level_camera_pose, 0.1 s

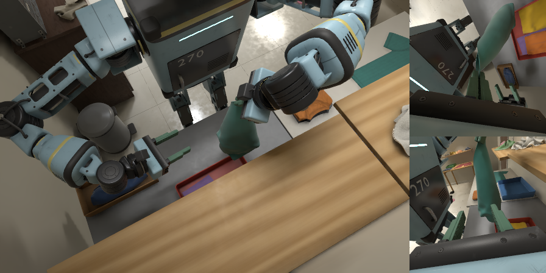R -111 686 260, 78 28 56, 58 0 -81, 55. L 58 573 326, -36 85 38, -26 30 -92, 2. Base. Camera 1045, -5 93 37, 100 6 0
R472672315578528556558500419055 L514643332464585538474530408002 B500500500

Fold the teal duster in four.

L515643332464585539474531409003
